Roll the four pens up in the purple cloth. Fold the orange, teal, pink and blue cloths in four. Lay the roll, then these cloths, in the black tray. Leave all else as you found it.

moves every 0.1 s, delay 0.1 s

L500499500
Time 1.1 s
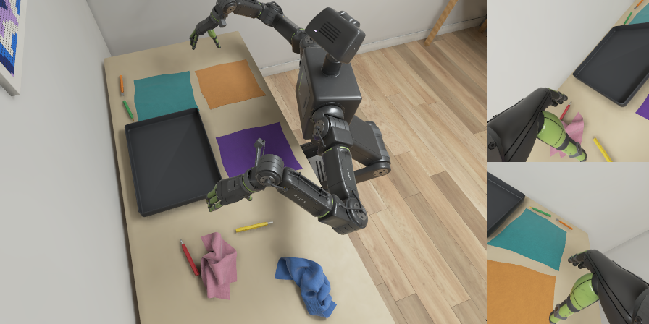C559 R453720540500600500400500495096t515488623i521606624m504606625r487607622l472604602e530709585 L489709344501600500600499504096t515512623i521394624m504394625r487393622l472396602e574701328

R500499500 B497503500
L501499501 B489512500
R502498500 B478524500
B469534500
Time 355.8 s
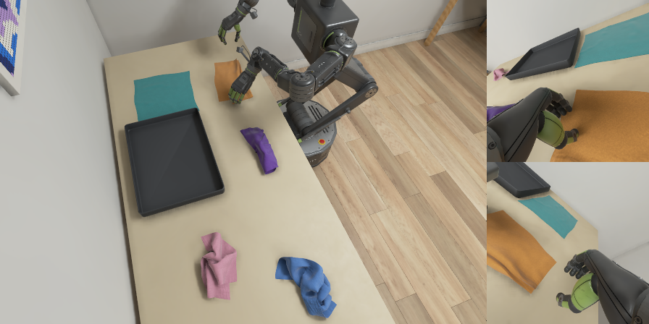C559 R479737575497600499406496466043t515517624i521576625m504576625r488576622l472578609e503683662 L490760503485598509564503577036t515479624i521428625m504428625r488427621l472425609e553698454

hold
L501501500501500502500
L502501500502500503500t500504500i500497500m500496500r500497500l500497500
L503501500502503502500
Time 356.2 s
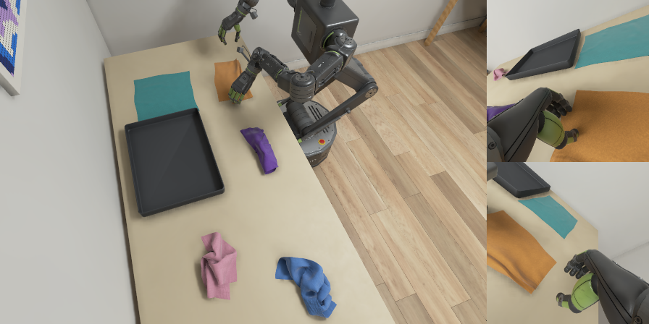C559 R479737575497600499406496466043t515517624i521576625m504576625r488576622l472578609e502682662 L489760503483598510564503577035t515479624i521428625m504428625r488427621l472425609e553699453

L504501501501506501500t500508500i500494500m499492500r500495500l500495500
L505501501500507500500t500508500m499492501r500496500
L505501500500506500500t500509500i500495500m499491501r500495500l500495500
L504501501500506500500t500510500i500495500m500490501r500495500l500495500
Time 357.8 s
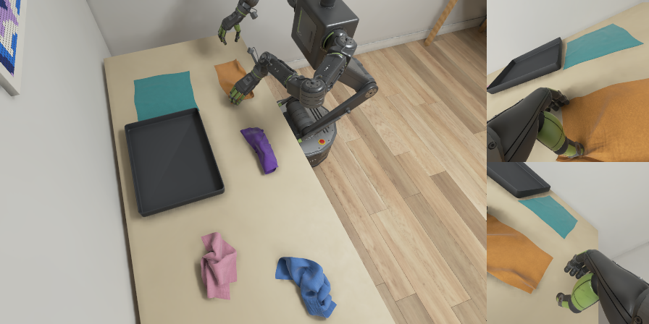C559 R479737575497600499406496466043t515517624i521576625m504576625r488576622l472578609e502682662 L494760504486598515582503557084t515504624i521407625m504402625r488406622l472406607e562699447

L504500501501503500500t500504500i500496500m499496500r500496500l500496498
L504500501500503500500
L504500501500503500500t500504500i500496500m500497501r500496500l500496498
L504500500
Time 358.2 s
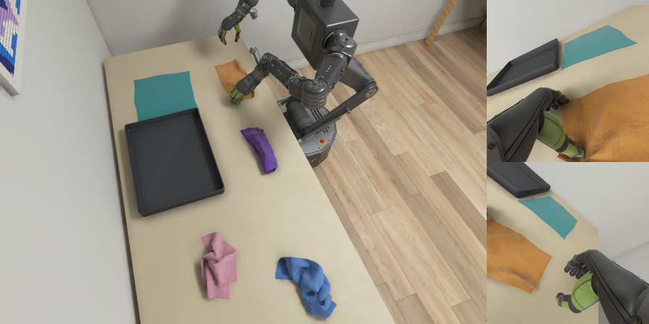C559 R479737575497600499406496466043t515517624i521576625m504576625r488576622l472578609e502682662 L496760505487598517585502553093t515507624i521402625m504397625r488402622l473403606e564700446

L504500500500502500500t499505498i500496500m500497500r500495500l499495497
L504500501500502499500r500497500e502496499
L504500501500502499500t499505498i500496499m499496500r500495500l499495498
L503500501500502500500r500497500
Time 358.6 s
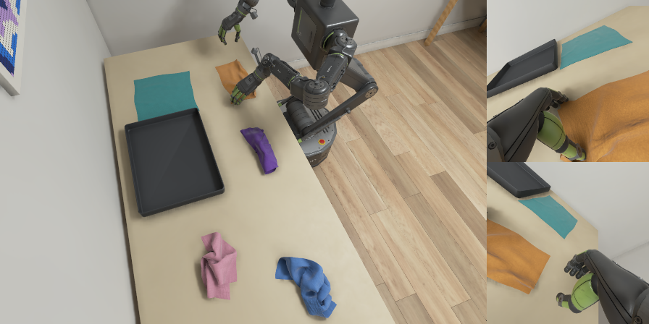C559 R479737575497600499406497466043t515517624i521576625m504576625r488576622l472578609e502683662 L497760505488598517586502551096t515511623i522398625m504394625r487397622l472401605e565699445

L503500501t500500501
Lm500500501
R501499500 Lt501497501m500501500
Lm500502500
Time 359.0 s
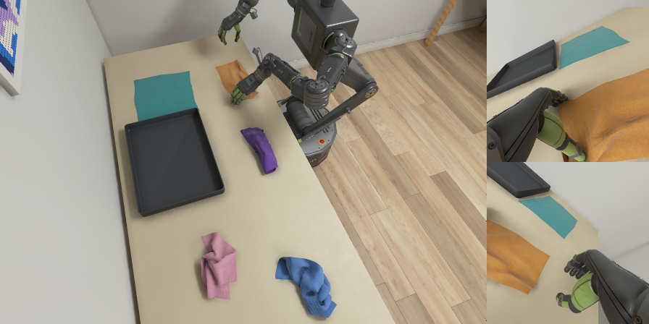C559 R479737575497600499406496466043t515517624i521576625m504576625r488576622l472578609e502683662 L498760505488598517587502550096t515512623i522396624m504391625r487395622l471397603e565699445

L501500500t500498501m500503500
Lm500503500
Lm500504501
hold
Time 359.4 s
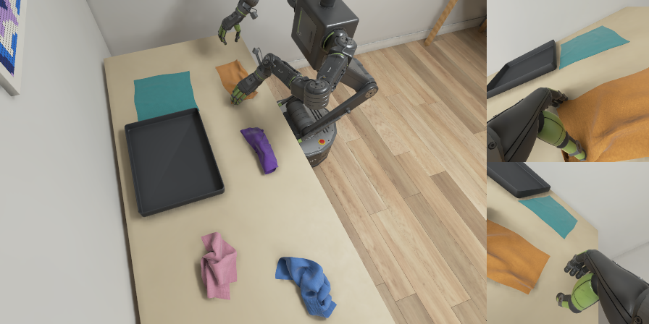C559 R479737575497600499406496466043t515517624i521576625m504576625r488576622l472578609e502683662 L498760505488598517587502550096t515511623i522396624m504393625r487395622l471397603e566699445

hold
L501500500m500503500
Lt500497501i499502501m500505501r500502500l501501501
R500499502 L501498500m500506501
R498498504 L501495500t500494501i500504501m500506500r500503500
R495497508 L501491501500501500500t500493502i500505501m500501500r500506500l500505503
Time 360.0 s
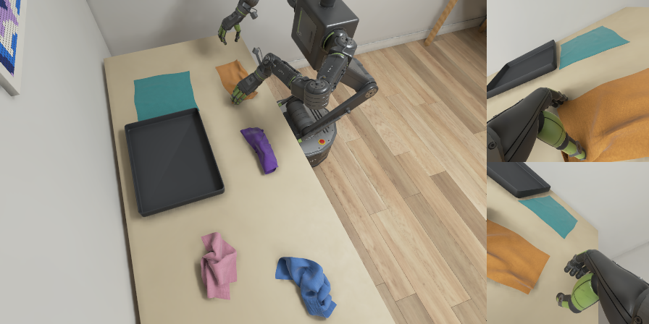C559 R479737575497600499406496466043t515517624i521576625m504576625r488576622l472578609e503683662 L498760505488598517587502550096t515509624i521397625m504397626r487396622l472397603e566699445

R491496511 L500487501500502500500t500486503i500508502m500501500r500506500
R489496512 L499485503499507500500t500479502i500512502m500503501r500506500l500504502
R488496512 L498485506497514499500t500504499i500500499m500502500r500501500l500501500
R489497510 L498487507496519499500t500509499i500496499m500500499r500502500l500501501
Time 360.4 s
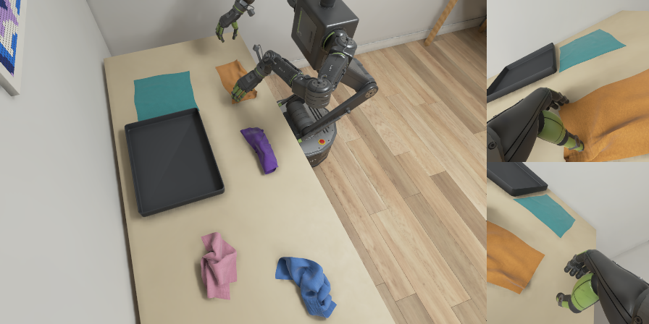C559 R475736579497600499406497466043t515517624i521576625m504576625r488576622l472578609e505685666 L498756505489598517589502546077t515495627i521406627m504400626r488403622l472402606e567696445

R491497507 L498490507496520499500t500514497i500493498m500500499r500499500l500499500e504490500
R493498505 L498492508497519499500t500502500i500499500
R493498505 L498493508497519500500t500502499i500500499m500502500r500499500
R493498505 L498494508497519500500t500497500i500501500l500501500
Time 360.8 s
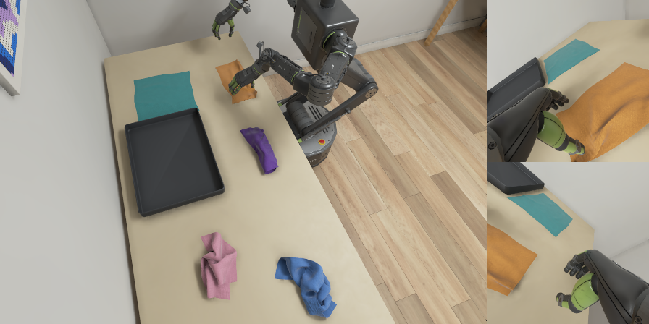C559 R471735583497600499406497466043t515517624i521576625m504576625r488576622l472578609e507686669 L497752509496599513598502518087t515504625i521402626m504402625r488403622l472402606e568693445

R494498505 L498495508497519499500t500502499m500503500r500501500
R494498504 L498495509497519499500t499500500i500501500m500501500
R494498504 L497496509497520500500t500494501i500505500m500503500r500502500l499498499
R494498505 L497498509497520500500t500499500i500499500m500501500r500501500
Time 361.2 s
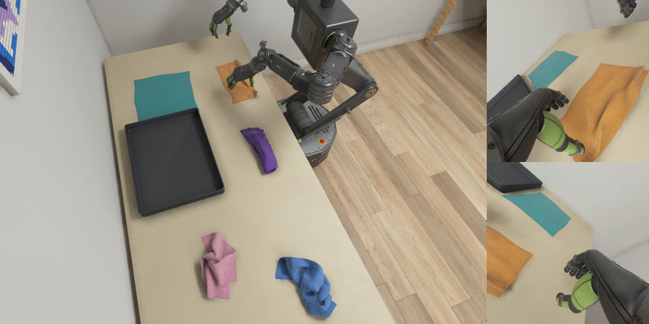C559 R468735585497600499406497466043t515517624i521576625m504576625r488576622l472578609e508687670 L496750512500600509599501490085t515504625i521403626m504404625r488403622l473406608e568691445

R494499505 L498499510497519500500t500493500i500502500m500503500r500501500l499498499e493496504
R494499505 L498499511498519500500t500503499i500499500m500501500r500501500e493496504
R494499505 L497499512498520501500t500496500i500505500m500502500
R495499505 L497500513499520502500t500502500i500499500r500501500
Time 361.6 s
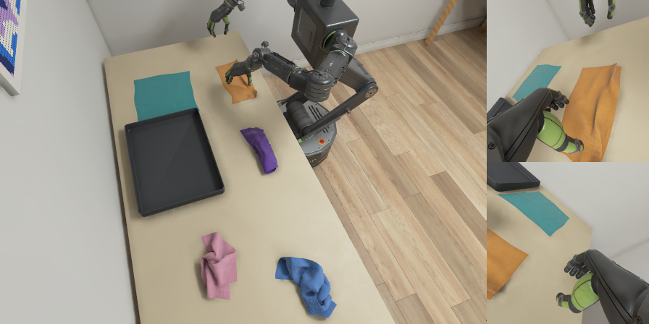C559 R465735587497600499406497466043t515517624i521576625m504576625r488576622l472578609e509688672 L494750516503600505592499461077t515498625i521406626m504406625r488405622l473408608e565690447

R495498505 L497499514499519502500t500495500i500502500m500502500r500501500
R495499504 L497500513499519502500t500501500i500499500m500501500r500501500
R495499504 L496500513499520502500t500496500i500503500m500502500r500501500l499497499
R495499504 L496501513499520502500t500502500i500499500m499500500r500501500
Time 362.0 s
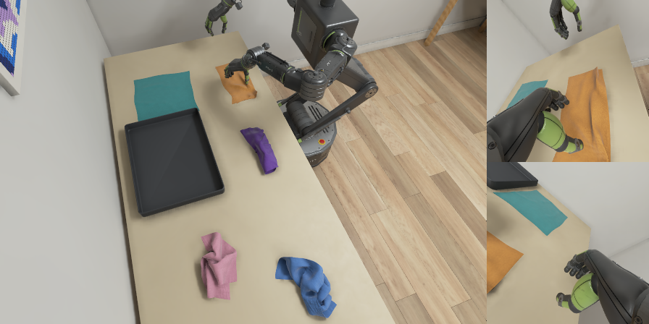C559 R462735589497600499406496466043t515517624i521576625m504576625r488576622l472578609e510689673 L493750522502600503577500436074t515497625i521407626m504408625r488406622l473408608e560692449

R496499504 L496500513499519502500t500496500i500502500m500501500r500501500l500498499
R497499503 L497501512499519502500t500502499i500500499m500499500
R497499502 L497503512500519502500e486510509
L498507509500517501500i500499500e488510508
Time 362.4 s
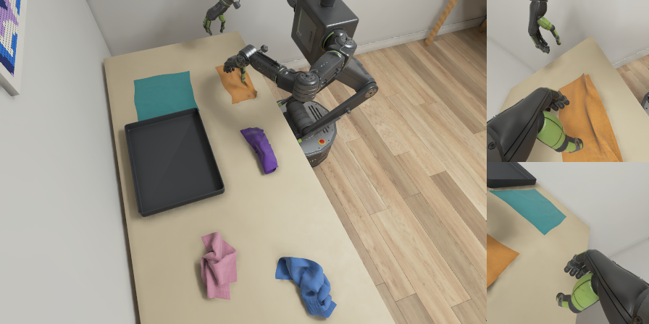C559 R459735591497600499406497466043t515517624i521576625m504576625r488576622l472578609e510689674 L490750528500600501554501416072t515496625i521408626m504409625r488407622l473406607e555696452

R500499500 L499511506500514500500l500501501
L500511503500509500500l499500500
L500509501500505501500
R502498500 L501505500l500499500
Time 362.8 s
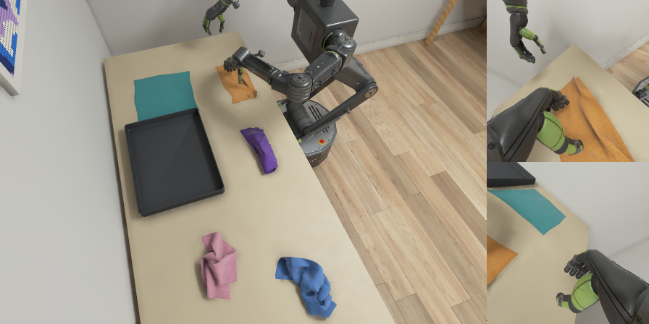C559 R459735591497600499406497466043t515517624i521576625m504576625r488576622l472578609e510689674 L489755531500600501536501407076t515499624i521407626m504408625r488407622l473406607e550701456

L501501500500501500500l501501500
Ll501501500
Ll500500501
hold
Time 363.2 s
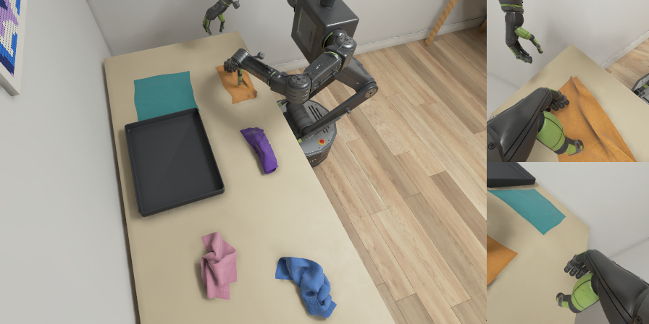C559 R459735591497600499406497466043t515517624i521576625m504576625r488576622l472578609e510689674 L489756531500600501533501406076t515499624i521407626m504408625r488407622l473407607e550702456

hold
L502499499
hold
hold
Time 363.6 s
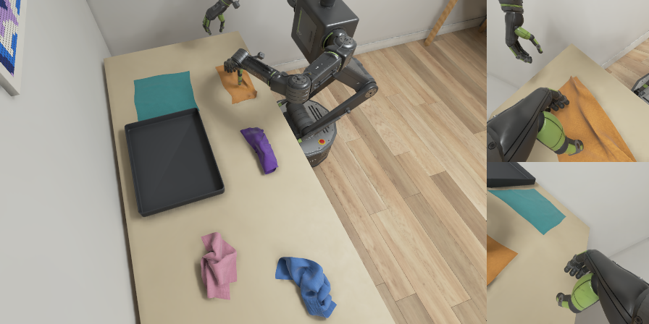C559 R459735591497600499406497466043t515517624i521576625m504576625r488576622l472578609e510689674 L489756531500600501534501406076t515499624i521407626m504408625r488407622l473407608e550702456

L501500499
hold
hold
L501501500
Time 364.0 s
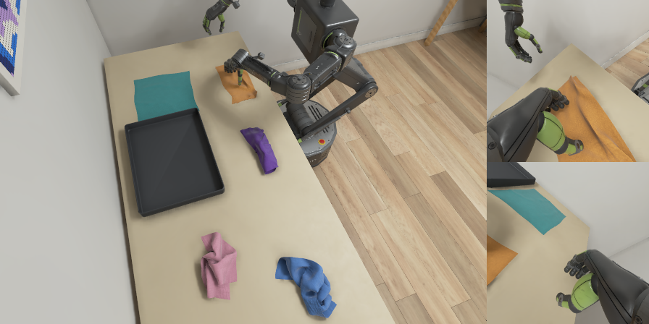C559 R459735591497600499406497466043t515517624i521576625m504576625r488576622l472578609e510689674 L489756531500600501534501406076t515499624i521407626m504408625r488407622l473407608e550702456

L501503500
L501506499
L501507499
L501506499
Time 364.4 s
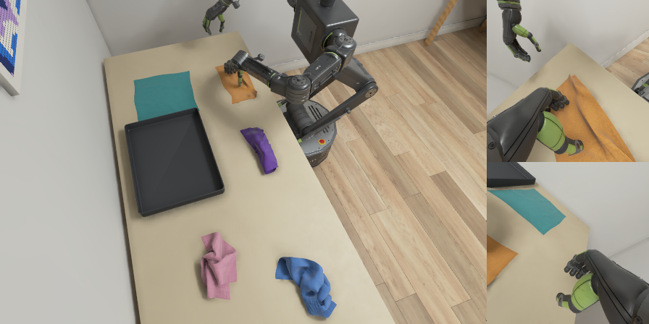C559 R459735591497600499406497466043t515517624i521576625m504576625r488576622l472578609e510689674 L489759531500600501533501406076t515499624i521407626m504408625r488407622l473407608e550703456

L501504500
L501503500
L501502500
hold
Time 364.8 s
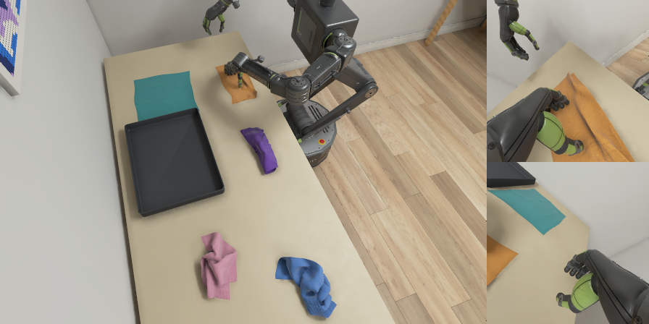C559 R459735591497600499406497466043t515517624i521576625m504576625r488576622l472578609e510689674 L489761531499600501534501406076t515499624i521407626m504408625r488407622l473407608e550705456

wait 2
L501502499t500499501
hold
L502503499
hold
Lr500504500l500501501
Lt500495500i500502500m500502500r500506500l500503501
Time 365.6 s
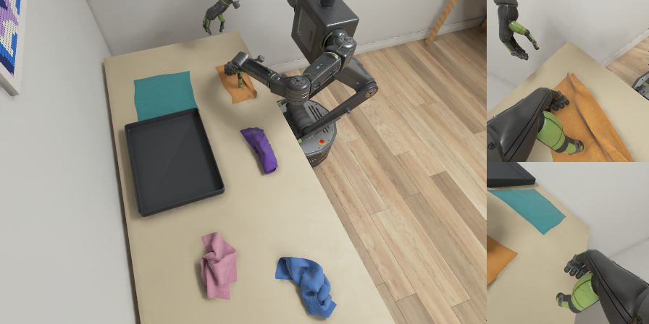C559 R459735591497600499406497466043t515517624i521576625m504576625r488576622l472578609e510689674 L489761531500600501534501406076t515499625i521407626m504408625r488407622l473408608e550704456

Lt500491500i500504500m500503500
Lt501489500i500506500m500504500
Lr500502500l500502500
Lt501492500i500503500m500503500r500504500l500504500
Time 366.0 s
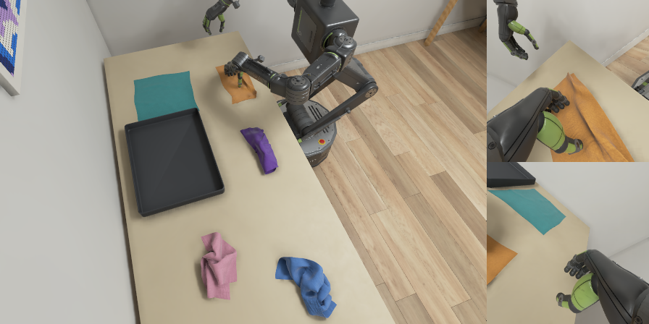C559 R459735591497600499406497466043t515517624i521576625m504576625r488576622l472578609e510689674 L490761531500600500534500406071t515496624i521411626m504410625r488412622l473410609e550704456

Lt500495500i500502500m500503500r500505500l500505500
Lr500503500l500503500
Lt500498500i500499500m500501500r500499500l500499500
Lt500499500i500499500r500496500l500497500
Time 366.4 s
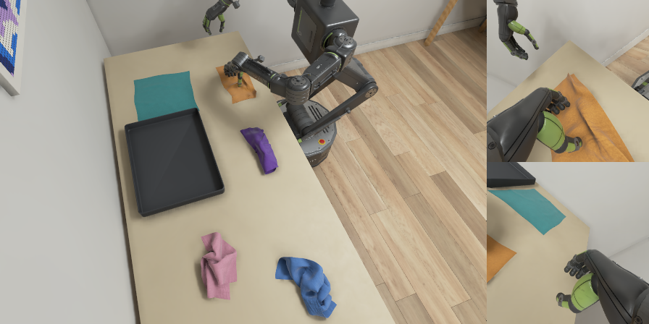C559 R459735591497600499406497466043t515517624i521576625m504576625r488576622l472578609e510689674 L490761531500600500534501406065t515494624i521414626m504413625r488417622l473416609e550704456

Ll500498500
Lt500495500i500501500m500501500r500503500l500503500
Lt501487500i500506500m500503500r500505500
Lt501479499i500510500m500505500
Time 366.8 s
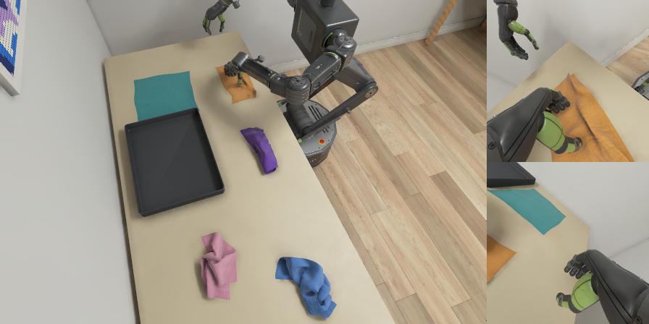C559 R459735591497600499406497466043t515517624i521576625m504576625r488576622l472578609e510689674 L490761531500600501534501406065t515494624i521414626m504413625r488416622l473415609e550704456

Lt501478498i500510499m500506499r500503500l500502500
Lt501482498i500509499m500507499r500505500l500505500
L501503499t501492499i500507499m500507500r500508500l500508500
Lt500499500m500506500r500508500l500508500
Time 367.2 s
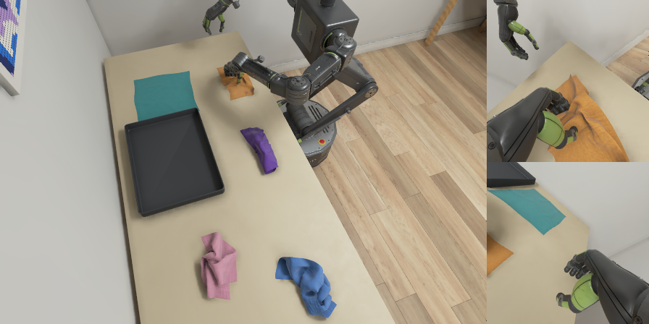C559 R459735591497600499406497466043t515517624i521576625m504576625r488576622l472578609e510689674 L489761531499600501534501406035t515473623i521425625m504421624r488421622l473420609e550705456

Lt500503501i500503500m500504500r500507500l500507500
Lm500503500r500505500l500505500
Lt500504501l500502500
Lt499508502i500497501m500498501r500497500l500497500
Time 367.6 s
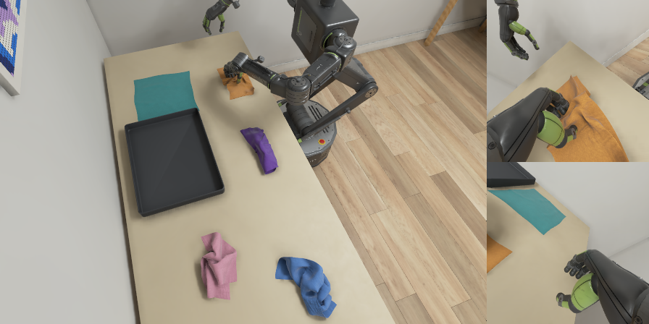C559 R459735591497600499406497466043t515517624i521576625m504576625r488576622l472578609e510689674 L489761531499600501534502406030t516472623i521428625m504426624r488430622l473428609e550705456

L502503498t499512502i500493501m500494501r500491500l500492500
Lt499514502i500492501m500493501r500490500l500491500
Lt500514501i500493500m500495500l500493500
Lt500514501l500496500
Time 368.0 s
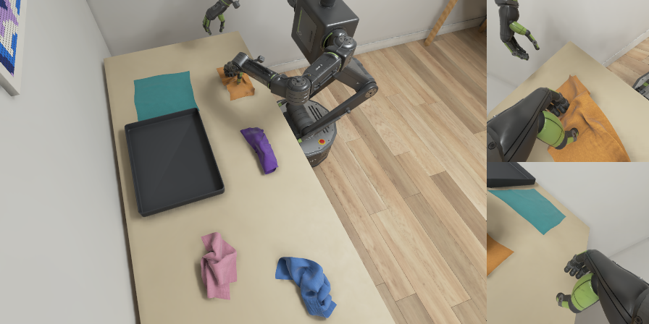C559 R459735592497600499406496466043t515517624i521576625m504576625r488576622l472578609e510689674 L489760531499600501534501406045t515480624i521421626m504420625r488420622l473419609e550705456

Lt500513500i500499500
Lt500511500
Lt501506500i500503500m500502500r500501500l500502500
Lt501496500i500502500m500501500r500505500l500505500
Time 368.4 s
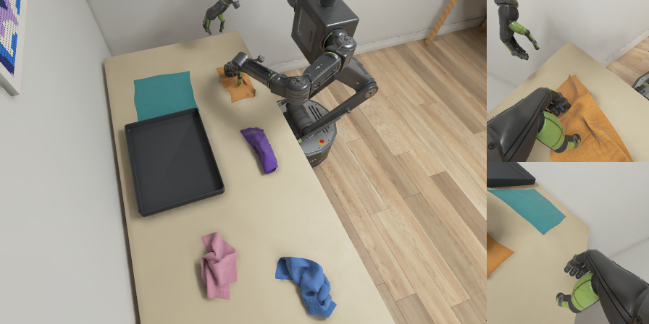C559 R459735592497600499406497466043t515517624i521576625m504576625r488576622l472578609e510689674 L489760531499600501534501406055t514489624i521419626m504419625r488420622l473417609e550705456

Lt501486499i500505499m500503499
Lt502478497i500508499m500504499
Lt502477497i500509499
Lt501483497i500508499m500505500r500503500l500503500
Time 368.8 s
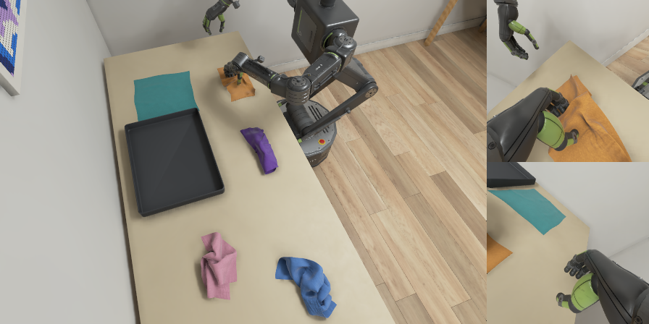C559 R459735591497600499406497466043t515517624i521576625m504576625r488576622l472578609e510689674 L489761531499600501534501406031t516471622i521426625m504424624r488424622l473422609e550705456

Lt500495500m500504500r500505500l500505500
Lt499502501i500503500m500504500r500506500l500507500
Lt499505502r500505500
Lt500505502m500502501r500504500l500504500
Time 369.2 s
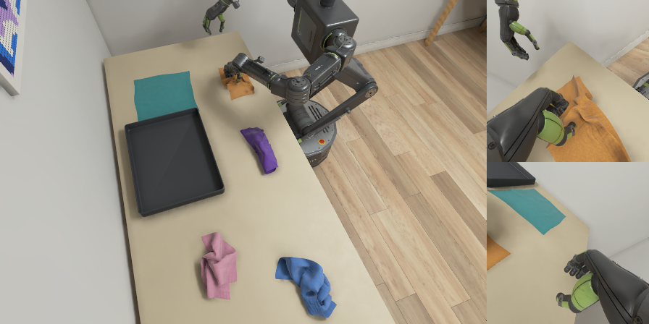C559 R459735591497600499406497466043t515517624i521576625m504576625r488576622l472578609e510689674 L489761531499600502534502406022t516466622i521430624m504428624r488430622l472428609e550705456

Lt500506502i500499501m500500501r500501500l500501500
Lt500509502i500497501m500498501r500496500l500496500
Lt500512502i500495501m500497501r500493500l500493500
Lt500512501m500497500
Lt500512501i500496500m500497500
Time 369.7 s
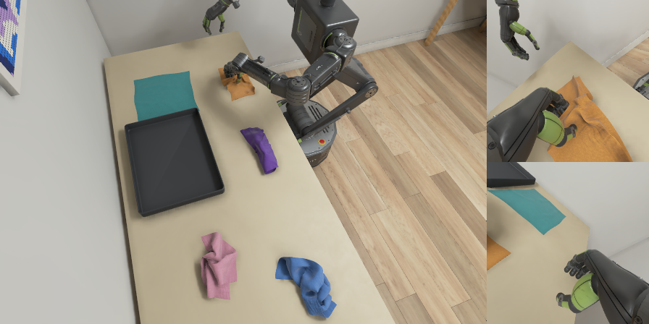C559 R459735591497600499406497466043t515517624i521576625m504576625r488576622l472578609e510689674 L489761531499600502534502406028t515471623i521429625m504428625r488428622l472426609e550705456

Lt500511501
Lt500510501i501498500
Lt500505501i500501500m500502500r500502500l500502500
Lt501495500i500502500m500501500r500505500l500505500
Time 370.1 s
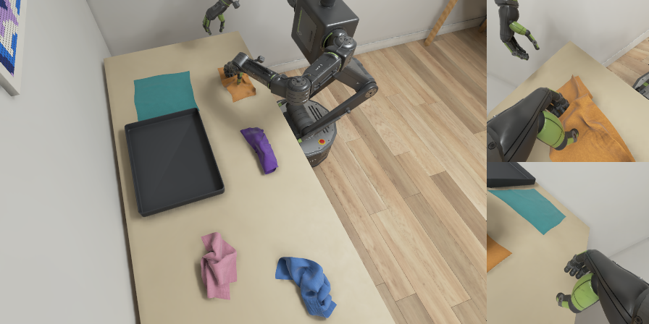C559 R459735591497600499406497466043t515517624i521576625m504576625r488576622l472578609e510689674 L489761531499600501534502406039t515479624i521425625m504425625r488425622l472423609e550705456

Lt501487498i500506499m500503499
L502504498t502480496i500509499m500504499
Lt502482496i500509498m500505499r500502500
Lt501488497i500508499m500505500r500503500l500503500
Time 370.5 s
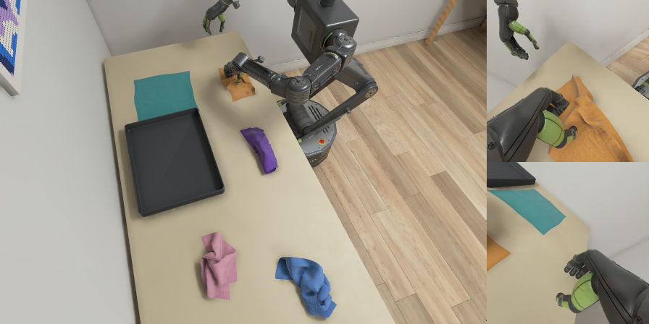C559 R459735591497600499406497466043t515517624i521576625m504576625r488576622l472578609e510689674 L489761531499600501534501406025t515470622i521430624m504428624r488430622l472428609e550705456

Lt500497500i500504500r500504500l500504500
Lt499503502i500501501r500504500l500505500
Lt499506503r500504500l500504500
Lt499506502i500499501r500504500l500503500
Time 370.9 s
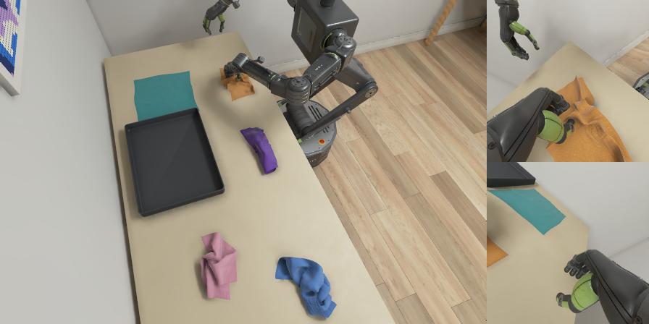C559 R459735591497600499406497466043t515517624i521576625m504576625r488576622l472578609e510689674 L489761531499600502534502406010t516460621i521436624m504433624r488434622l472432609e550705456

Lm500501501l500503500
Lt500504502r500502500
L502503498t500499500i500501500m500502500
Lt501494498i500504499m500503499r500502500l500501500
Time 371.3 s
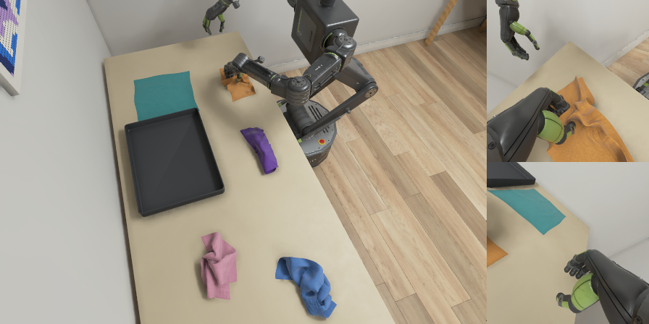C559 R459735591497600499406497466043t515517624i521576625m504576625r488576622l472578609e510689674 L489761531499600502534502406014t515464623i521436625m504434625r488437622l472436609e550705455

L502503498t501488496i500508498m500505499l500501500
Lt501488496
Ll500501500
Lt501492497i500506499m500503500r500502500l500502500
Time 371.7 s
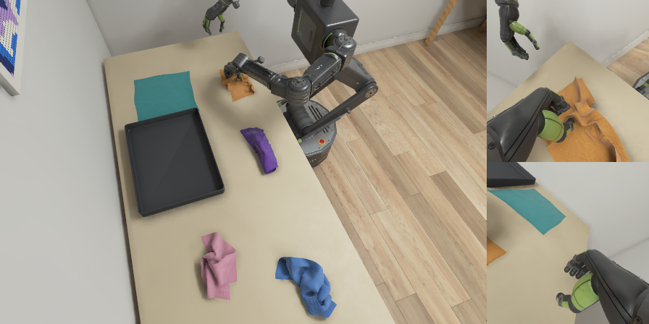C559 R459735591497600499406497466043t515517624i521576625m504576625r488576622l472578609e510689674 L489761531499600502534502406004t516458621i521440624m504438624r488439622l472437609e550705455

L502502498
Lt501491497
Li499507498m500503499r500502500l500502500
Lt501490497m500503499
Lt501490496m500504499r500502500
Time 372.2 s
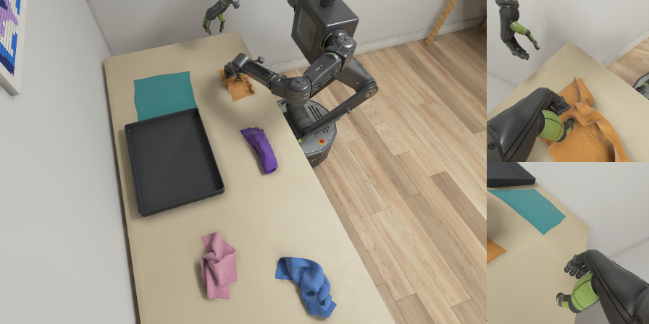C559 R459735591497600499406497466043t515517624i521576625m504576625r488576622l472578609e510689674 L490761531499600502534502406003t516458621i521440624m504439624r488441622l472440609e550705455

Li500508498
Lt501490496l500501500
Lr500502499
Lt501489496
Lm500503499
Ll500501500
Li499509497m500504499
Lt501488495
